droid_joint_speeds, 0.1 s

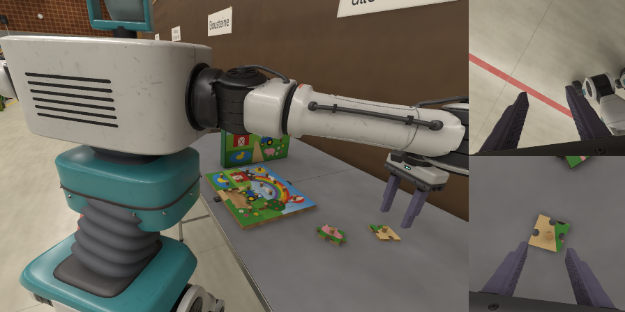R joints 102 98 -111 86 -91 80 -133, 313 -630 66, 1 0 -100, 86 52 0, 58. L joints 95 87 -95 132 90 -90 -142, 313 354 128, 0 0 -100, -12 -99 0, 58. Torso joints 322. Base. Camera -330 -347 458, 88 27 -40, 31 -95 4

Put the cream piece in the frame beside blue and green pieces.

[-0.11, 0.04, -0.09, 0.14, 0.01, -0.19, 0.11, 0.80, 0.00, 0.00, 0.00, 0.00, 0.00, 0.00, 0.00, 0.55, 0.000, 0.000, 0.000, 0.00]
